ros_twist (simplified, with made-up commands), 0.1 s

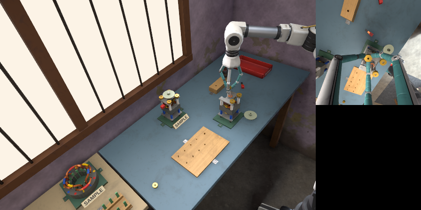R 584 -246 189, 0 0 -100, -100 8 0, 19, tips 0 -16 198, 13 8 199, -14 8 199. Base. Camera 81 602 1004, 59 -43 -68, -69 -71 -15

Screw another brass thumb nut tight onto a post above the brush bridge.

twist: {linear: {x: -0.001, y: 0.004, z: -0.030}, angular: {x: 0.12, y: 0.04, z: 0.00}}
gripper: {position: 0.004}
thumb: {thumb_x: 0.000, thumb_y: 0.000, thumb_z: 0.000}
index: {index_x: 0.000, index_y: 0.000, index_z: 0.000}
middle: {middle_x: 0.000, middle_y: 0.000, middle_z: 0.000}
cmd_vel: {linear: {x: 0.000, y: 0.000}, angular: {z: 0.00}}
